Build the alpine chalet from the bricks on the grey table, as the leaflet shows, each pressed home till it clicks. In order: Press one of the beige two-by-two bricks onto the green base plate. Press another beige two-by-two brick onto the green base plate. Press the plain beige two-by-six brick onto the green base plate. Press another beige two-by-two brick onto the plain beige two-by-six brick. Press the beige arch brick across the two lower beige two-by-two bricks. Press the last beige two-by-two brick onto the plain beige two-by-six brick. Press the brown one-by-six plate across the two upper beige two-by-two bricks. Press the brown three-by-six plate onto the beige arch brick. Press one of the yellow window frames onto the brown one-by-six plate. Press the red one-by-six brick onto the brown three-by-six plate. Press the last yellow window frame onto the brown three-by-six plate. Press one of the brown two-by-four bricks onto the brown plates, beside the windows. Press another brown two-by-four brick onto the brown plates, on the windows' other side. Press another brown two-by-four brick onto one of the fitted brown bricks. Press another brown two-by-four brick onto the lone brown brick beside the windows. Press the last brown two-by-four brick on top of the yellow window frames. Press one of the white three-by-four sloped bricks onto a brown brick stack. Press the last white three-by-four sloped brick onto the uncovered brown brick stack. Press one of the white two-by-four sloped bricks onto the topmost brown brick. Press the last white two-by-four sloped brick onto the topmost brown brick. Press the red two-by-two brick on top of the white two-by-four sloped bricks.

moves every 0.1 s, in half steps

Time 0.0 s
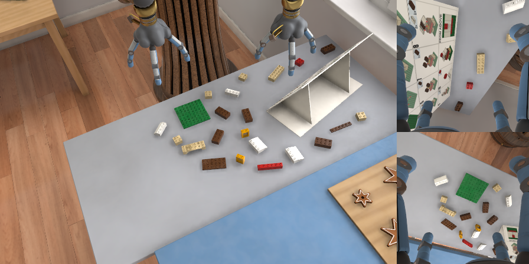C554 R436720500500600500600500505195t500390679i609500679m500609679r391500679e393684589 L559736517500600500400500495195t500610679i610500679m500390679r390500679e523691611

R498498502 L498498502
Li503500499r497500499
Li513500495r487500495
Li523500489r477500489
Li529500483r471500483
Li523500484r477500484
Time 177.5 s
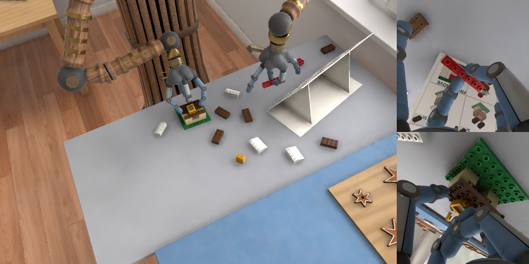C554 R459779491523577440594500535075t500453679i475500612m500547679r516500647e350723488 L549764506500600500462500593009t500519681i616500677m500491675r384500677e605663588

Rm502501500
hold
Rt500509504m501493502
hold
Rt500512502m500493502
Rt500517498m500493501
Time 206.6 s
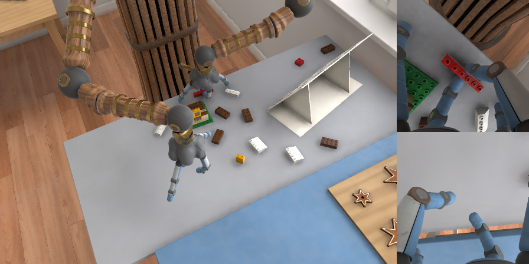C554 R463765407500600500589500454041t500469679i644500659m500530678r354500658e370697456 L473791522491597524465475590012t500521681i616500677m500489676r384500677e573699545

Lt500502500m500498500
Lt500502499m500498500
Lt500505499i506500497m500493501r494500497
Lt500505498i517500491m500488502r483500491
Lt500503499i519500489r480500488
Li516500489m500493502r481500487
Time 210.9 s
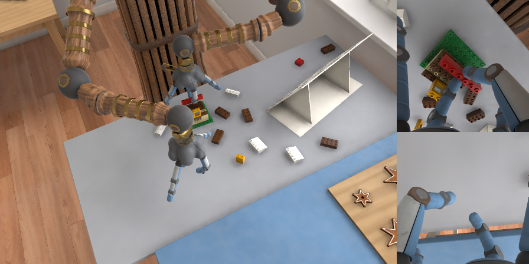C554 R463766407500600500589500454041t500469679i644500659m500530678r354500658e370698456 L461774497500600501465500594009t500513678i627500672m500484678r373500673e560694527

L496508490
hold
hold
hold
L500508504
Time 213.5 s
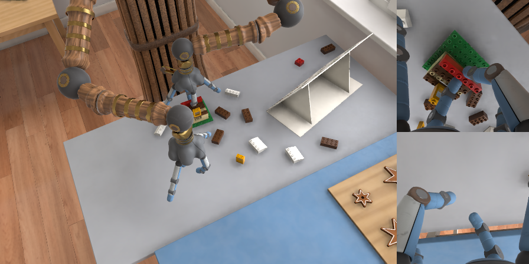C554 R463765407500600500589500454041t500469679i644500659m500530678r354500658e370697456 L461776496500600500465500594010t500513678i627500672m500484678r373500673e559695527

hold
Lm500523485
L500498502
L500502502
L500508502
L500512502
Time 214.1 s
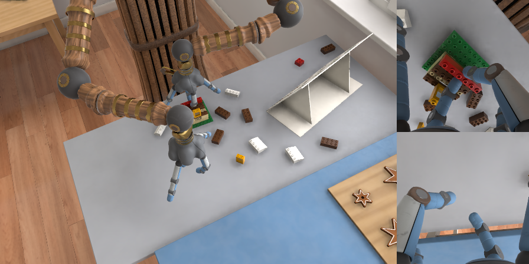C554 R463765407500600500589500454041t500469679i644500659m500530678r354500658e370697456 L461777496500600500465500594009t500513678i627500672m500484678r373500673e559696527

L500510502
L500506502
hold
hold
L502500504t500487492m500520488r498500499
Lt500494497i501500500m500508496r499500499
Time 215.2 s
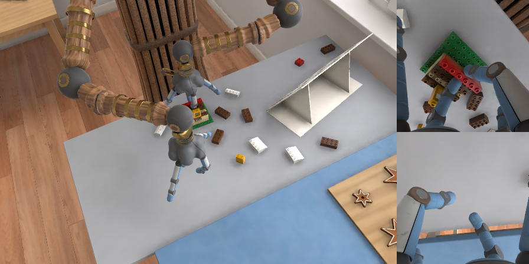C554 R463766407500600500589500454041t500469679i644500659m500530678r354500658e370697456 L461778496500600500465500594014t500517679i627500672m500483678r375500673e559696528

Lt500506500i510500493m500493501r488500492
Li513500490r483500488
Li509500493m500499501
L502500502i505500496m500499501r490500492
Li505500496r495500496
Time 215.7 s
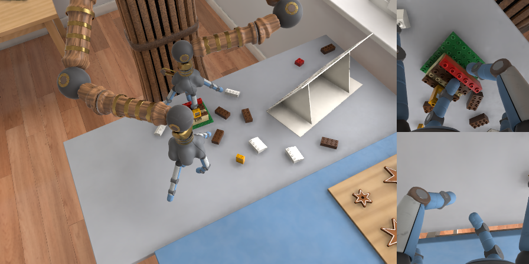C554 R463765407500600500589500454041t500469679i644500659m500530678r354500658e370697456 L461778496500600500465500594025t500522679i634500667m500478678r360500663e559696528

Li513500489m500499501r495500496
L500498502i511500490r496500497
hold
L500498502
L502496502i505500496m500499501
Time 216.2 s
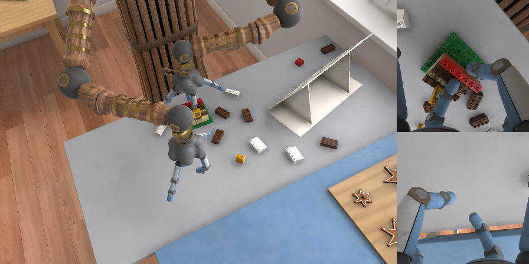C554 R463766407500600500589500454041t500469679i644500659m500530678r354500658e370697456 L461778496500600500465500594025t500523679i641500662m500478679r355500658e559696528

L502486502
L500476502
L500472502e504484490
L500474504m500501499
L500482504
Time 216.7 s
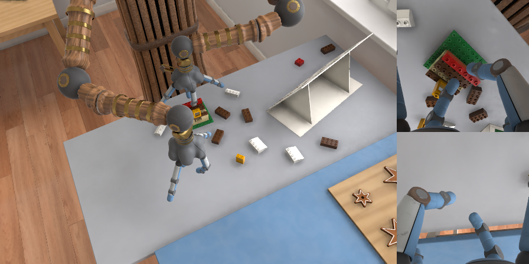C554 R463766407500600500589500454041t500469679i644500659m500530678r354500658e370697456 L461773496500600500465500594026t500523679i645500659m500477679r354500658e560694526

hold
hold
L502496500500508500500t500502500m500498500
L502492498500518500500m500497500
L504490496500532500500
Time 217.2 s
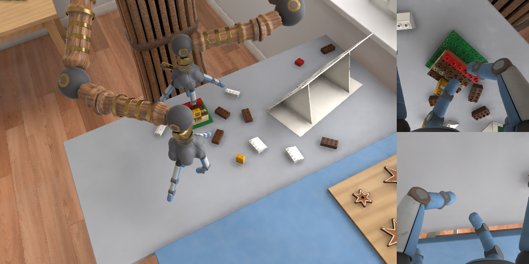C554 R463765407500600500589500454041t500469679i644500659m500530678r354500658e370697456 L461771496500600500471500596028t500524679i645500659m500477679r354500658e560692525

L504490494500546500500
L504490490500560500500e505452472
L504492490500570500500e503444468
L504494488500574500500e503446470
L504496488500574502500e501450474
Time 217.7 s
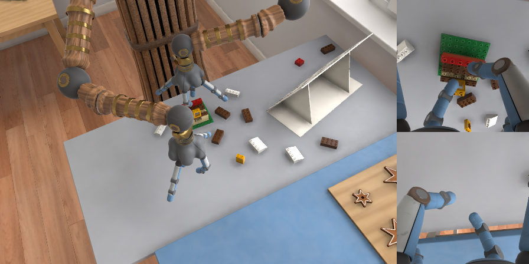C554 R463766407500600500589500454041t500469679i644500659m500530678r354500658e370697456 L462769493500600500528500596030t500525679i645500659m500475679r354500658e561680518

L506500488502574500500e501454476
L506504488500572500500e495458478
L506508488500568500500e497464482
L506512492500564500500e494470484
L504520494500552500500e494480488
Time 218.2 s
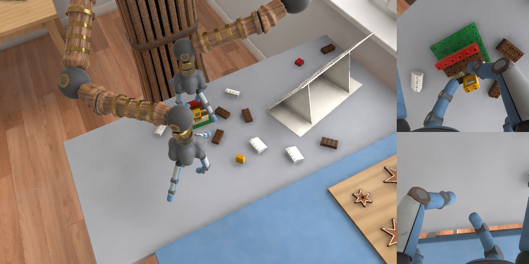C554 R463766407500600500589500454041t500469679i644500659m500530678r354500658e370698456 L463771489500600500582500557030t500525679i645500659m500475679r354500658e559669512

L504524494500540502500
L502522496500528502500
L502516500500516500500
L502508502498508500500
L502502502498502500500
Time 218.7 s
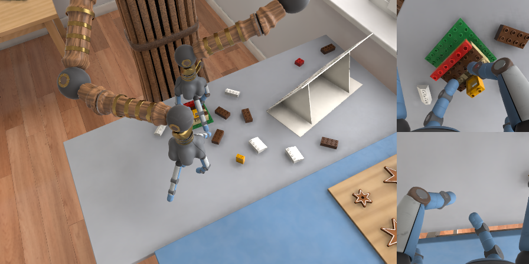C554 R463766407500600500589500454041t500469679i644500659m500530678r354500658e370697456 L464776488500600500593500536030t500525679i645500659m500475679r354500658e558668510

hold
L500498502
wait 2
L500504504
L500510504
L502514504
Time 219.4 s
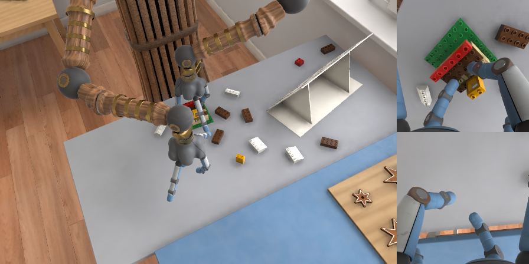C554 R463766407500600500589500454041t500469679i644500659m500530678r354500658e370697456 L463778488500600500593500536030t500525679i645500659m500475679r354500658e557669510

L502516502
L500518504
L500522504t500502501
L500528504
L500532504i501500499
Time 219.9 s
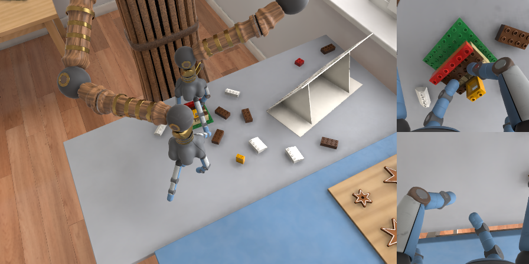C554 R463765408500600500589500454041t500469679i644500659m500530678r354500658e370697456 L464779488501600500593499536028t500523677i645500659m500476677r354500658e557669510

L502532504t500497499i499500500m500505498r502500502
L500530504t500492497i496500503m500512495r508500506
L498520502t500488495i494500505m500519490e500508502
L496504502t500491496i494500505m500518489r508500506
L502488504t500494497i495500504m500511494r508500506
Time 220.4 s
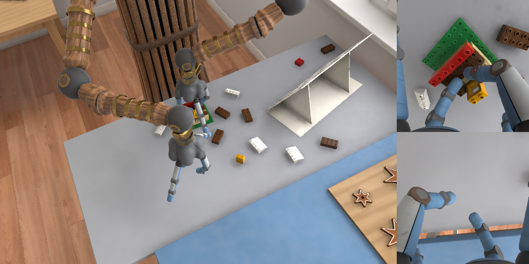C554 R463766407500600500589500454041t500469679i644500659m500530678r354500658e370698456 L464780488501600500593499536010t500515673i635500667m500485673r362500664e556670510

L502478504t500498499i495500503m500507496r508500505
L502470504t500501500i496500503m500502499r508500505
L500472504t500502501m500498501r508500505
L500484502t500510505i515500488m500487507r488500492
Lt500509505
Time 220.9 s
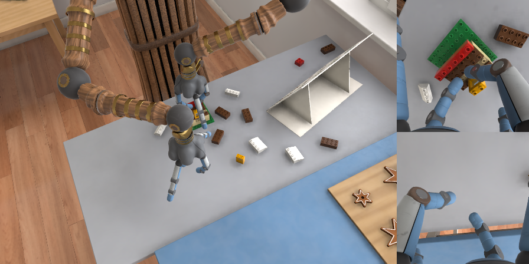C554 R463765407500600500589500454041t500469679i644500659m500530678r354500658e370698456 L464775488500600500593500536015t500519676i633500668m500484674r370500670e558667510

Lr486500490
Li507500493r492500493
R498498502 L500496502t500503500i505500496m500496501
R490498498 L504488498500502500500t500507500i505500496m500492500
R476498491 L508478492500504500500t500507500
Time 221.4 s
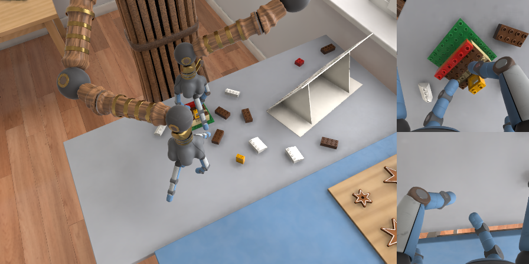C554 R462765407500600500589500454041t500469679i644500659m500530678r354500658e369698456 L464774487500600500593500536035t500528679i645500658m500473679r355500658e558666510

R455498481e476490499 L519464481500508500500i501500499m500495500
R433496470 L529456467500516500500
R413496462 L544470445500524500500i501500499e522454503
R403496455 L558492426500530500500e516464502
R401496455 L568508416500534500500e516478506
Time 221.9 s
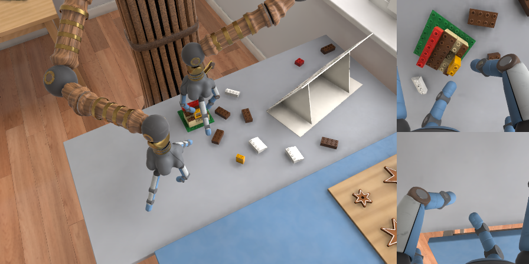C554 R443765398501600500589499454041t500469679i644500659m500530678r354500658e357696458 L473766475500600500598500519044t500532679i645500659m500468679r354500657e563656511

R409496457 L570518414500536500500e508490504
R425498466 L570522414500536500500e502500502
R441498474 L568524416498536500500e496504498
R460500485 L568524416498536500500e492508496
R476500491 L568522416498536500500e488512494
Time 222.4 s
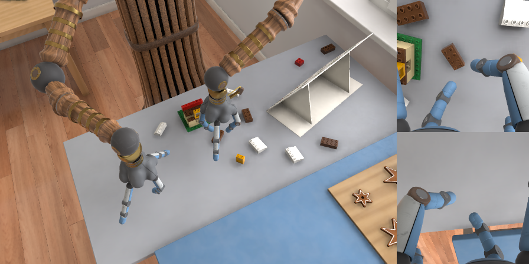C554 R424765389501600500589499454041t500469679i644500659m500530678r354500658e347694461 L492773451500600501599500484044t500532679i644500659m500468679r354500657e564655511

L564522418498536500500e482518491
R498498502 L560520424496532500500e478522489
L550516437496526500500e478522489
L539514455498520498500e478522491
L525512473498514498500e482520493
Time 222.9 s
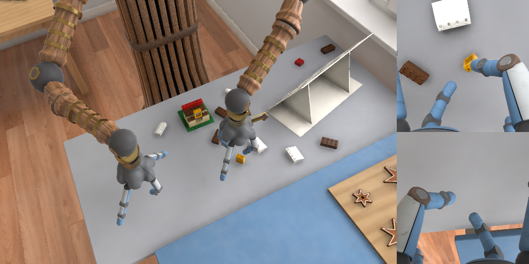C554 R422766388500600500589500454041t500469679i644500659m500530678r354500658e346693461 L507778431500600501591501457044t500532679i644500659m500468679r354500657e559660509

L514508484496508500500e486512492
L506504494
hold
hold
hold
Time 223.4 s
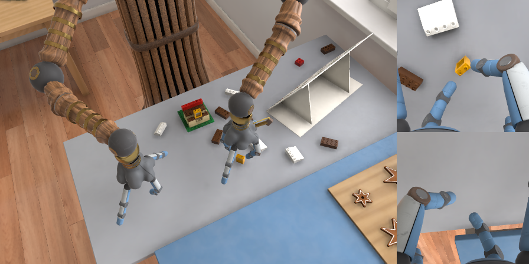C554 R422766388500600500589500454041t500469679i644500659m500530678r354500658e346693461 L509779429500600500589500454044t500532679i644500659m500468679r354500657e558660508

hold
L502506504500502500500
L502514504
L500526502
L500530502
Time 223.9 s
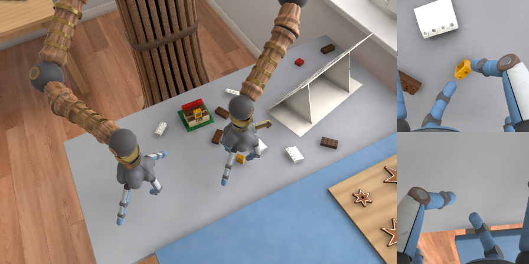C554 R422766388500600500589500454041t500469679i644500659m500530678r354500658e346693461 L509784429499600500589501454044t500532679i644500659m500468679r354500657e557663508

L500524504
L500514504
L502506502
hold
L500498502
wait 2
